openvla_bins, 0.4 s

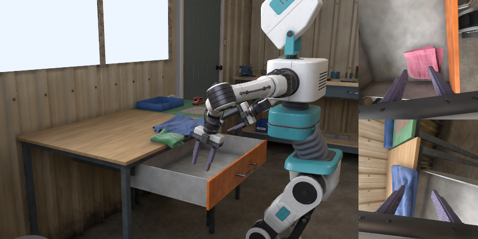R 280 21 2079, -74 39 56, 42 90 -7, 76. L 97 204 1577, -22 91 34, 82 36 -44, 60. Base. Camera 1303, 0 -98 -22

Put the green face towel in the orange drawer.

128 128 128 128 128 128 151 124 119 132 132 127 134 119 128 128 128
